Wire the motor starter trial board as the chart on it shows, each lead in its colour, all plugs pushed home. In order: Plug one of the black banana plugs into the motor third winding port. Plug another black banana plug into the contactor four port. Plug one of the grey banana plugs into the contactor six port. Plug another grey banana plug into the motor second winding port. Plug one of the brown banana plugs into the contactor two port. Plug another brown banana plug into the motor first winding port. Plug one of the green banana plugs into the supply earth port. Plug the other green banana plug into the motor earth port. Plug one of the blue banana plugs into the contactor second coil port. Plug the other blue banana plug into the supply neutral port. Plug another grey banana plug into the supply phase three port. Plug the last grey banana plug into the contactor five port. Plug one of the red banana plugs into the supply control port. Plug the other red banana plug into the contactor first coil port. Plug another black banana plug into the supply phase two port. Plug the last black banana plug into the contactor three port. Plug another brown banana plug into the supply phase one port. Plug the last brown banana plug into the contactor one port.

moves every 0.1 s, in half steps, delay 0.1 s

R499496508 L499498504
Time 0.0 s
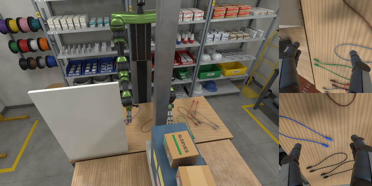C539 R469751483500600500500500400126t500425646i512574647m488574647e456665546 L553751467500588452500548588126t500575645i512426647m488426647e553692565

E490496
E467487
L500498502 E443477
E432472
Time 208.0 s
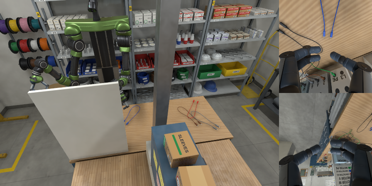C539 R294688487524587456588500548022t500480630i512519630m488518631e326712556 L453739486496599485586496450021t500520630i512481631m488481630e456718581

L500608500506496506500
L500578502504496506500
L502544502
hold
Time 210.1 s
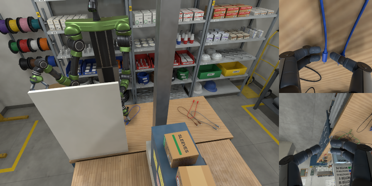C539 R294688488524587456588500548022t500480630i512519630m488518631e326712556 L454778486494599490587501451020t500519628i512481630m488481630e457718585

Lt500502502i500500501
hold
Lt500497502i500504501m500505501
L500510504t500497501
L500512504t500496501i500505500m500505500
Lt500496501i500505501m500506500
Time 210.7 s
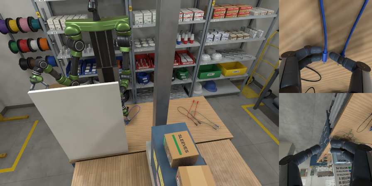C539 R294688488524587456588500548022t500480630i512519630m488518631e326712556 L454778486494599490587501451015t500517629i512485630m488485631e457718585

Lt500496501i500504501m500506500
Lt500497501i500504501m500505500
Lt500502501i500504500m500500499
Lt500499500i500501500m500503498
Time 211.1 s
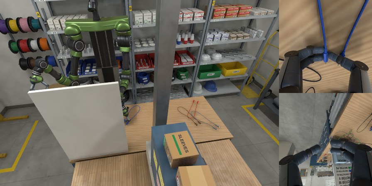C539 R294688488524587456588500548022t500480630i512519630m488518631e326712556 L454778486494599490587501451007t500513628i512489630m488489632e457718585

Lt500495497i500503498m500506496
Lt500490495i500506497m500509495
Lt500489494i500507496m500510494
Li500507497m500510495
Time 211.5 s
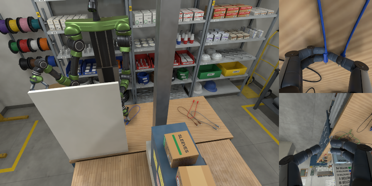C539 R294688487524587456588500548022t500480630i512519630m488518631e326712556 L453779486494599490587501451006t500513627i512490629m488490630e457718585

hold
L502504504
L502498504
L502482504
L500462504500500502500
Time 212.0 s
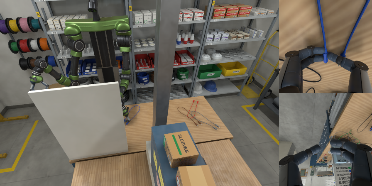C539 R294688487524587456588500548022t500480630i512519630m488518631e326712556 L453778486493599491587501451005t500512627i512490629m488490630e457718585

L494434498498496506500
L486414494498492510500
L472394483498486520500
L457384471499482530500
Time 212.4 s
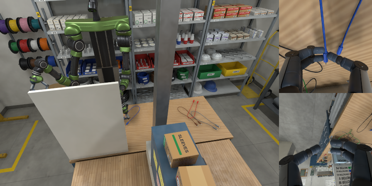C539 R294688487524587456588500548022t500480630i512519630m488518631e326712556 L452768485490599489588504454005t500512627i512490629m488490630e457718585

L441380457499476540500
L429384451499474544500
L417390444501472546500
L409400440503472546500
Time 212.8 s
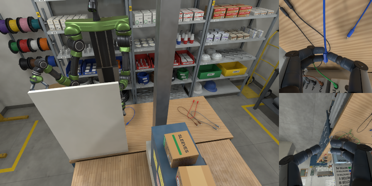C539 R294688487524587456588500548022t500480630i512519630m488518631e326712556 L441748478470594486591524466005t500512627i512490629m488490631e455716576

L399412434507474544500
L392426430509474542500
L386442424511474542500
L382456422513474540500
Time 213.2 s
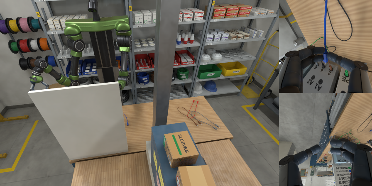C539 R294688487524587456588500548022t500480630i512519630m488518631e326712556 L426735468452586483587544479005t500512627i512490629m488490631e452710561

L384470420513476538500
L394482420515478534500
L420494422513484526500
L448502423508488518500
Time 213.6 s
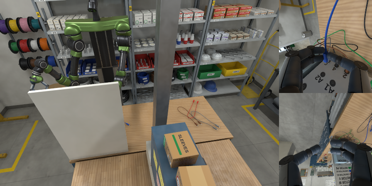C539 R294688487524587456588500548022t500480630i512519630m488518631e326712556 L403729452436574481576565497005t500512627i512490629m488490631e446701546

L478508428
L497510434500496506500
L509508448
L509506464
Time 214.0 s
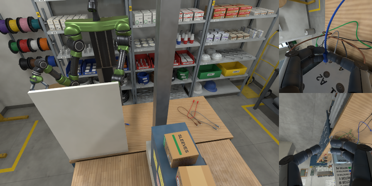C539 R294688487524587456588500548022t500480630i512519630m488518631e326712556 L399730440432571481572570502005t500512627i512490629m488490631e444691535

L508502480
hold
hold
hold
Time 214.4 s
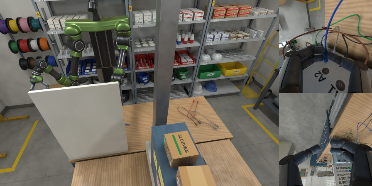C539 R294688487524587456588500548022t500480630i512519630m488518631e326712556 L399731436432571481572570502005t500512627i512490629m488490631e444687531

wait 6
L504498492498502500500
L508498482494504498500
L509498474
L509498474
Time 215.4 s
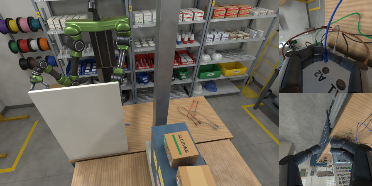C539 R294688487524587456588500548022t500480630i512519630m488518631e326712556 L400731435432571480572570501005t500512627i512490629m488490631e444686530

L507498476
L506498480
L506498484
L506498486
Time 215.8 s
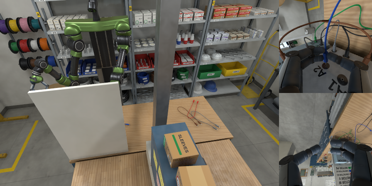C539 R294688487524587456588500548022t500480630i512519630m488518631e326712556 L401731430432571480572569499005t500512627i512490629m488490631e444681526

L504498492
hold
hold
hold
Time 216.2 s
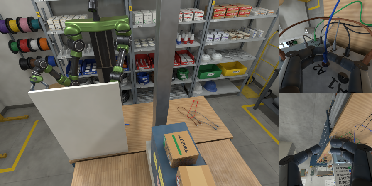C539 R294688488524587456588500548022t500480630i512519630m488518631e326712556 L401731428432571480572569499005t500512627i512490629m488490631e444678524

hold
L504496494t500489494i500509495m500511494
L506496488t500487492i500510494m500513492
L508496484i500511494
L506498484
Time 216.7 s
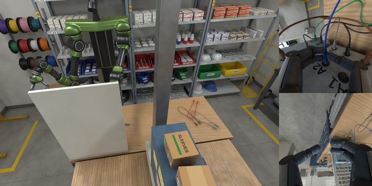C539 R294688488524587456588500548022t500480630i512519630m488518631e326712556 L401731427432571480572569499004t500511626i512490629m488490631e444677524

L508496482m500514492
L508496480
hold
hold
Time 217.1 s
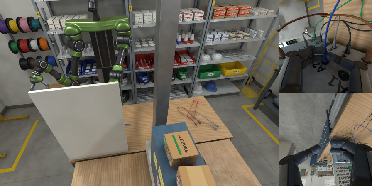C539 R294687488524587456588500548022t500480630i512519630m488518631e326712556 L401731425432571480572569499004t500511626i512490629m488490631e444673521

L504496494
L502498500
L502498502
hold
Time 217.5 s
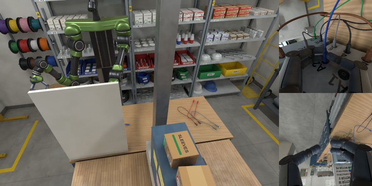C539 R294687488524587456588500548022t500480630i512519630m488518631e326712556 L401731425432571480572569499004t500511626i512490629m488490631e444673521

hold
hold
hold
hold
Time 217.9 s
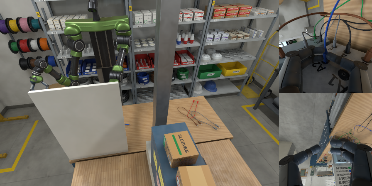C539 R294688487524587456588500548022t500480630i512519630m488518631e326712556 L401731425432571480572569499004t500511626i512490629m488490631e444674522

Lt500489494i500509495m500512493
L502496502t500497498i500502498m500504496
Lt500506502i500494500m500495499
L502498504t500509503i500492501m500492500
L502498506t500509503i500492501m500492500
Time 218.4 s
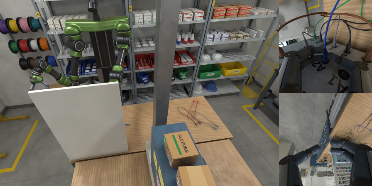C539 R294688487524587456588500548022t500480630i512519630m488518631e326712556 L401731425432571480572569499009t500513627i512487629m488487630e444675522

L500498510
L500496518t500502501i500498501m500498500
L501494528
L501492544t500499500
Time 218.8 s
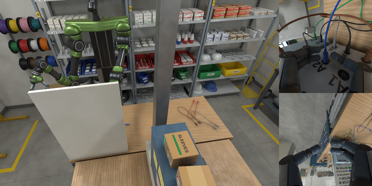C539 R294688487524587456588500548022t500480630i512519630m488518631e326712556 L401731427432571480572569499023t500521630i512481631m488481630e444676523

L501490558
L502490572
L504488582
L510490592498504498500
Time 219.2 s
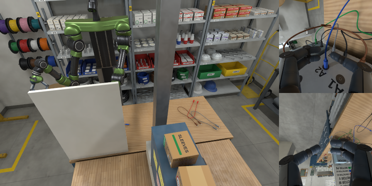C539 R294688487524587456588500548022t500480630i512519630m488518631e326712556 L401729436433571479573569499022t500520630i512481631m488481630e444687531

L520496600496506496500
L540512601494512488500
L560526601490516480500
L580540600487522472500
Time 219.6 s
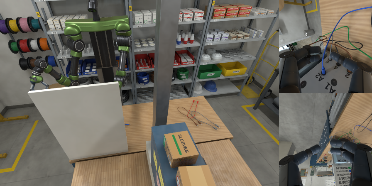C539 R294688487524587456588500548022t500480630i512519630m488518631e326712556 L406730452435573480575566494022t500520630i512481631m488481630e447700544

L590550600485524466500
L596556598487526462500
L598558592489526460500
L604558578491526458500
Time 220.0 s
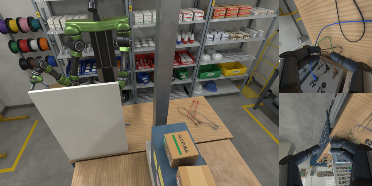C539 R294688487524587456588500548022t500480630i512519630m488518631e326712556 L421738468447583482585549479022t500520630i512481631m488481630e451710561

L611560564493526456500
L619564543495526456500
L623566527497526454500
L622566517501526454500
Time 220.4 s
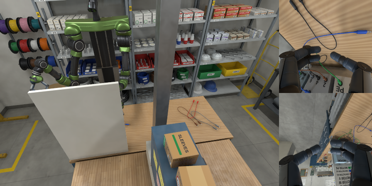C539 R294688487524587456588500548022t500480630i512519630m488518631e326712556 L440749478467593485589526464022t500520630i512481631m488481630e455716574

L616560514503526456500
L594550512503522464500
L570536509503516472500
L540520505
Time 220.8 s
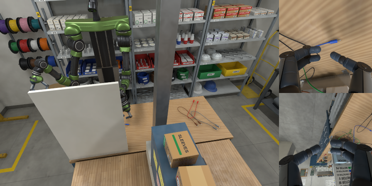C539 R294688487524587456588500548022t500480630i512519630m488518631e326712556 L458759480487599489587506451022t500520630i512481631m488481630e457717579

hold
hold
hold
hold
R518504502500498500500 L514496516500496500500
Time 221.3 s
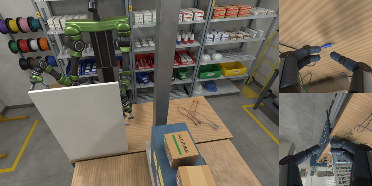C539 R294688487524587456588500548022t500480630i512519630m488518631e326712556 L462761480492599490586502449022t500520630i512481631m488481630e458717580

R538514501502496498500 L531492531498492500500
R570528499504492496500 L557484557498484502500
R598540496506490494500 L578478578496476502500
R620550495506488494500 L596474596496470502500
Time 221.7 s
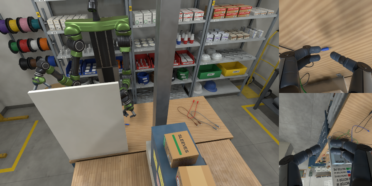C539 R299690487526587458587499550022t500480630i512519630m488518631e329713557 L466760484493599489588501452022t500520630i512481631m488481630e459718584

R632554495508486494500 L606474604496466502500
R636556495508484496500 L610472608498464502500
R636558493510484498500 L610472608498464502500
R636558493510484498500 L610470608498466500500
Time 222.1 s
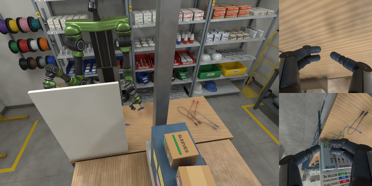C539 R320699486531588464583494556022t500480630i512519630m488518631e340717564 L483755500493599486595502470022t500520630i512481631m488481630e460720597

R636560493510482500500 L608470610496466498500
R636558493508482500500 L608470610496466498500
R636558493508482502500 L608472610496466498500
R636558493508482502500 L610472610498466498500
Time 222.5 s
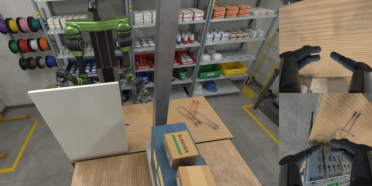C539 R346710484535590473576490564022t500480630i512519630m488518631e348719571 L504750520496598482600502492022t500520630i512481631m488481630e457720608

R636560493508480504500 L610472610498466498500
R636560491508480504500 L610470608498464496500
R636558491506478506500 L608470608498466496500
R636558491506478508500 L606472606498466496500
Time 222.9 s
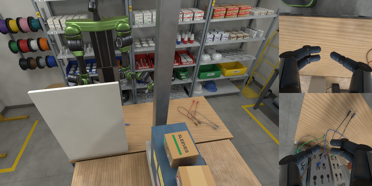C539 R369721482535592482569488572022t500480630i512519630m488518631e352719573 L523745538500598479599502512022t500520630i512481631m488481630e452719610

R636558493506478508500 L600474598498468496500
R636558493504478508500 L582478580498474496500
R636558493504476510500 L559484559500482496500
R636558493502476510500 L535490535
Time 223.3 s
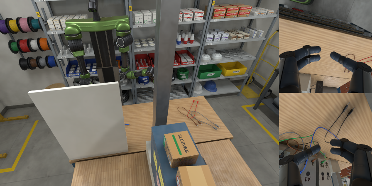C539 R392731481531594489560489580022t500480630i512519630m488518631e356719571 L539741554505597478596501528022t500520630i512481631m488481630e452719606

R636558493502474510500
R636558493502474510500
R636558493500472512500
R636556493500472512500
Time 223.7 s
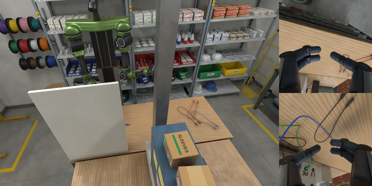C539 R416741479526597495548491588022t500480630i512519630m488518631e363717565 L542740557507597478595500531022t500520630i512481631m488481630e453720605

R636556493498472512500
R634556493498470510500
R632556493496470510500
R624554493496470510500
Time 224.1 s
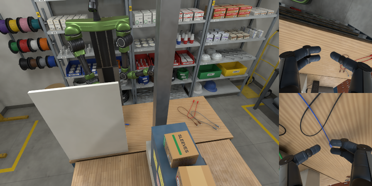C539 R439751478519598499533495594022t500480630i512519630m488518631e375713558 L542740557507597479595500531022t500520630i512481631m488481630e453720605

R614548494496474510500
R592538496496478506500
R566526497496484504500
R536514499
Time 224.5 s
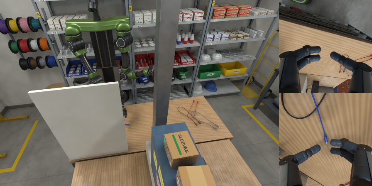C539 R457760477513599500518498598022t500480630i512519630m488518631e387706552 L542740557507597479595500531022t500520630i512481631m488481630e453720605

hold
hold
hold
hold
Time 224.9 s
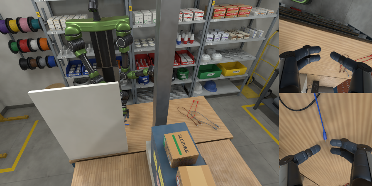C539 R461761476512599500516499599022t500480630i512519630m488518631e391704550 L542740557507597479595500531022t500520630i512481631m488481630e453719605

R498498500
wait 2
R494498498 L496498502
L494496502
hold
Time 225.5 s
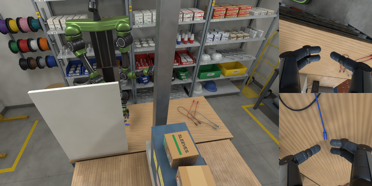C539 R461761476512599499516499599022t500480630i512519630m488518631e391703550 L542740557507597479595500531022t500520630i512481631m488481630e453720605

L496498500
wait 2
L498498502
R498504502500498500500
R498518500
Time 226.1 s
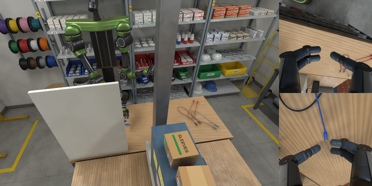C539 R460761476512599499516499599022t500480630i512519630m488518631e390704550 L542740556507597479595500531022t500520630i512481631m488481630e453719605

R498536500
R498556500500496500500
R498568502
R498566502
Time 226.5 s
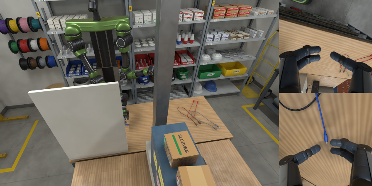C539 R460766476512599500514498599022t500480630i512519630m488518631e391703550 L542740556507597479595500531022t500520630i512481631m488481630e453719605

R498554502
R498540502
R498528502
R496520502
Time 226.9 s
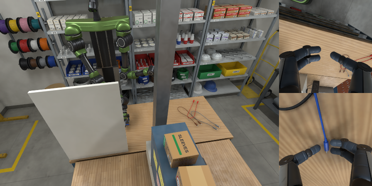C539 R460775476512599500513498599022t500480630i512519630m488518631e392702549 L542740556507597479595500531022t500520630i512481631m488481630e453719605

R498512502
R496510504502500500500
hold
Ri500499500
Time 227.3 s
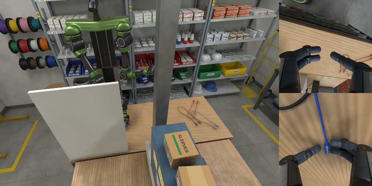C539 R460778475512599499513499599021t500481629i512519630m488518631e393701548 L541740557507597479595500531022t500520630i512481631m488481630e453719605

hold
Ri500499501
Rt500501502i500498501m500497500
R496510506t500503501i500495500m500495500
R496512506t500504501m500495500
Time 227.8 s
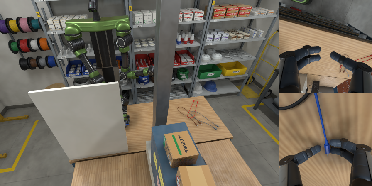C539 R460778475512599500513499599020t500481629i512518630m488518631e393701548 L541740557507597479595500531022t500520630i512481631m488481630e453719605

Rt500504501i500495500m500495500
Rt500504501i500496501m500495500
Rt500503501i500496501m500495500
Rt500498502i500496501m500500499
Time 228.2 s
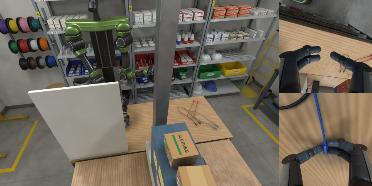C539 R461778475512599500513499599009t500486628i512512630m488512631e393701548 L541740556507597479595500531022t500520630i512481631m488481630e453719605

Rt500500501i500499500m500498499
Rt500505497i500497498m500495497
Rt500510495i500495497m500492496
Rt500511494i500493496m500491495
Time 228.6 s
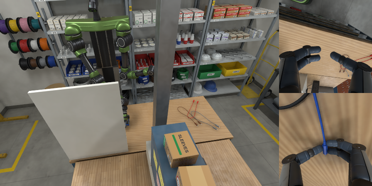C539 R461778475512599500513499599007t500487627i512510629m488510630e393701548 L542740557507597479595500531022t500520630i512481631m488481630e453719605

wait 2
R496504504
R496498504
R496486504
R496468504
